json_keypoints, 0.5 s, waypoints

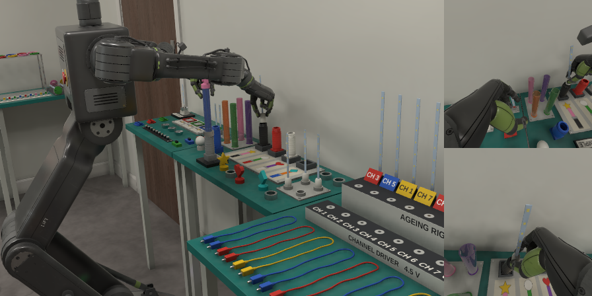R 598 120 890, 7 23 -97, 96 -30 0, 6, tips 15 32 124, 15 61 125, 7 45 63, -10 43 56, -22 42 51. L 461 321 944, 15 -48 -86, -95 -30 0, 21, tips 15 -21 124, 15 -72 125, 6 -43 74, -9 -40 66, -21 -39 60. Base. Camera -184 -1518 1352, 34 89 -31, 93 -37 -6
{"right": {"points": [589.9, 92.8, 1006.8, 586.2, 124.1, 890.3, 610.7, 116.5, 890.3], "thumb": [15.2, 32.3, 124.2], "index": [15.5, 61.2, 125.0], "middle": [6.9, 44.6, 63.1], "ring": [-10.1, 43.3, 55.6], "little": [-21.8, 41.5, 50.9]}, "left": {"points": [443.0, 378.7, 1047.9, 441.3, 314.8, 944.2, 480.8, 327.4, 944.1], "thumb": [15.3, -21.4, 124.3], "index": [15.3, -72.4, 125.2], "middle": [6.4, -43.4, 73.7], "ring": [-9.5, -40.2, 66.2], "little": [-20.9, -38.7, 59.8]}, "base": [0.0, 0.0, 0.000]}

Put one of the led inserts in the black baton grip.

{"right": {"points": [584.0, 74.5, 997.5, 588.6, 120.7, 886.4, 607.7, 114.8, 886.6], "thumb": [16.3, 45.1, 120.4], "index": [17.5, 48.3, 120.6], "middle": [6.8, 44.6, 63.1], "ring": [-10.2, 43.6, 55.4], "little": [-21.4, 41.5, 50.9]}, "left": {"points": [443.1, 377.6, 1048.3, 441.5, 314.4, 944.3, 480.8, 327.0, 944.2], "thumb": [15.3, -21.5, 124.3], "index": [15.3, -72.0, 125.2], "middle": [6.4, -43.9, 73.5], "ring": [-9.5, -40.3, 66.2], "little": [-20.7, -38.6, 59.8]}, "base": [0.1, -0.1, 0.000]}
